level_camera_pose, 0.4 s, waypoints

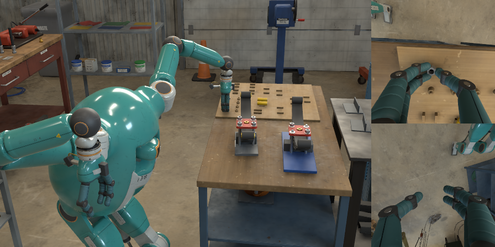R -251 653 949, 0 100 0, 42 0 91, 40, tips 0 -29 145, 12 28 146, -12 28 146. L 172 857 2068, 0 100 2, 17 -1 98, 6, tips 0 12 146, 12 -13 147, -12 -11 147. Base. Camera 886, -1 41 91, 100 4 0
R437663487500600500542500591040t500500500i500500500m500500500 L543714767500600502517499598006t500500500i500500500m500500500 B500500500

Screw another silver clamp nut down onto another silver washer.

R437663487500600500542500591041 L543707767500600502515499599000t500491496i500507497m500509496
